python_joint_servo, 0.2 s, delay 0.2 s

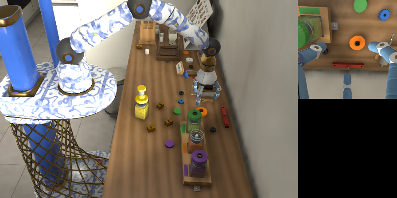R joints -7 51 -8 75 7 54 -64, 627 22 134, 0 0 -100, 47 88 0, 91, tips 0 -54 147, 47 27 147, -46 27 147. Torso joints 580. Base. Camera 415 -1000 943, -3 77 -63, 100 4 1
arm.servo_j([-0.120, 0.888, -0.133, 1.310, 0.122, 0.951, -1.117])
arm.gripper.move(0.091)
arm.move_thumb(0.000, -0.054, 0.147)
arm.move_index(0.047, 0.027, 0.147)
arm.move_middle(-0.046, 0.027, 0.147)
torso.move(0.580)
base.move(0.000, 0.000, 0.000)

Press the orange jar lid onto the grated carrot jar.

arm.servo_j([-0.163, 1.057, -0.119, 1.217, 0.141, 0.867, -1.026])
arm.gripper.move(0.092)
